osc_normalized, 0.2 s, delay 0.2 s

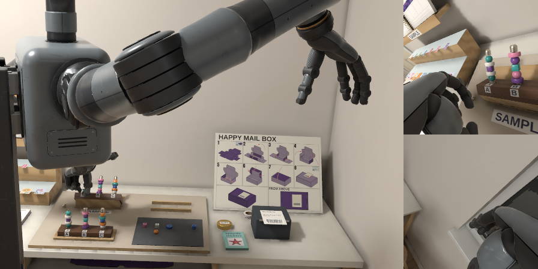R 498 -346 607, 0 0 -100, 100 0 0, 96, tips 17 -13 122, 29 106 123, 6 107 125, -18 107 121. L 163 492 91, 1 -1 -100, 43 -90 1, 10, tips 18 -28 108, 26 -65 109, 6 -44 75, -13 -40 67. Base. Camera -92 -1062 782, 40 87 -28, 91 -40 5

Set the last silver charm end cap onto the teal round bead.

[0.000, 0.000, 0.000, 0.000, 0.000, 0.000, -1.00, 0.000, 0.000, 0.000, 0.000, 0.000, 0.000, 0.000, 0.000, 0.000, 0.000, 0.000, 0.000, -0.117, 0.154, -0.110, -0.006, -0.002, 0.201, 0.79, 0.000, 0.000, 0.000, 0.000, 0.000, 0.000, 0.000, 0.000, 0.000, 0.000, 0.000, 0.000, 0.000, 0.000, 0.000]
